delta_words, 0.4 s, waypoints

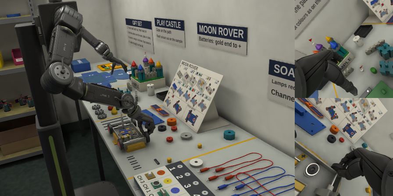R -61 592 1141, -4 100 -2, 93 5 35, 10, tips 13 28 104, 20 50 106, 5 51 105, -8 36 47, -18 35 43. L -244 489 1875, 0 100 0, -98 0 -21, 81, tips 13 10 103, 18 -89 104, 3 -90 105, -11 -90 102, -24 -88 86. Base. Camera 1451, -3 35 94, 100 9 0

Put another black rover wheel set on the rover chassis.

R down 2 tipaway 0 close 1t500499500i500501500m500501500r500499500l500500500 L right 0 B500500500
